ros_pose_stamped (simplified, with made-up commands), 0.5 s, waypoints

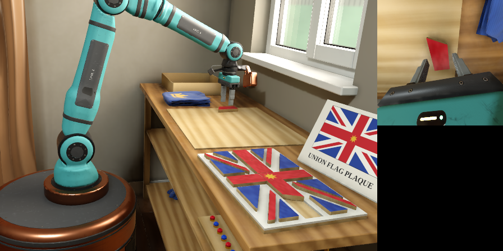R 695 -197 802, 0 0 -100, 23 97 0, 58. Camera -480 -1409 1202, 59 75 -30, 79 -61 5
pose: {position: {x: 0.6949, y: -0.1967, z: 0.8017}, orientation: {x: 0.116, y: 0.993, z: 0.001, w: 0.001}}
gripper: {position: 0.0584}

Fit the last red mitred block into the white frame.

pose: {position: {x: 0.6956, y: -0.1984, z: 0.7750}, orientation: {x: 0.153, y: 0.988, z: 0.001, w: 0.000}}
